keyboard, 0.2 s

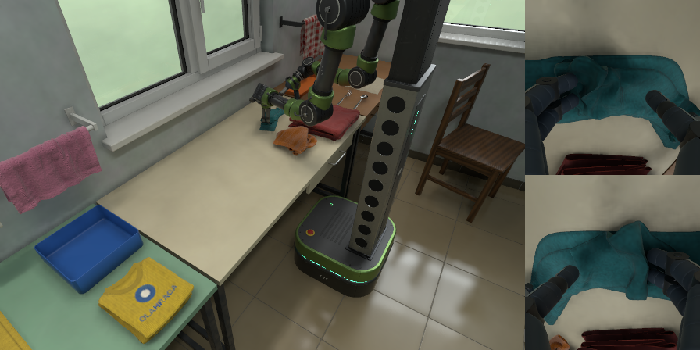R 116 798 1659, -31 94 -15, 84 34 43, 71, tips 0 -44 145, 12 43 147, -12 44 146. L 7 796 1519, 6 94 33, 16 -34 93, 70, tips 0 44 146, 12 -43 146, -12 -43 146. Base. Camera 979, -2 62 78, 100 3 0

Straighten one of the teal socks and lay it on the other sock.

L> f1
